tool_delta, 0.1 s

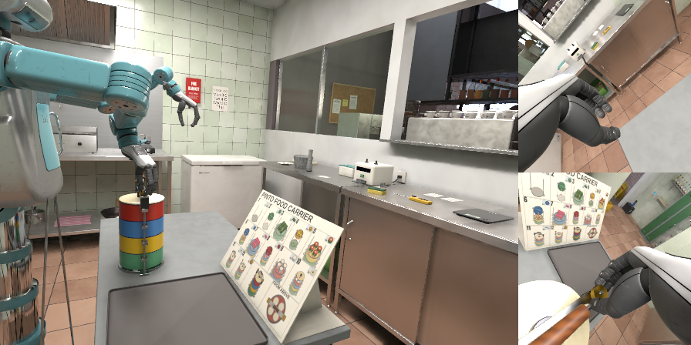R -334 224 904, 0 100 0, 77 0 -64, 19, tips 14 28 124, 24 61 125, 6 63 126. L -313 22 1357, 0 100 0, -90 0 -44, 28, tips 15 -25 125, 21 -68 126, 4 -69 125. Base. Camera 1279, 1 16 99, 100 -6 0

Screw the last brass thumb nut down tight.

R499500500501500468501t500499500i500501500m500501500 L500500500500500500501t500500500i500500500m500500500 B500500500
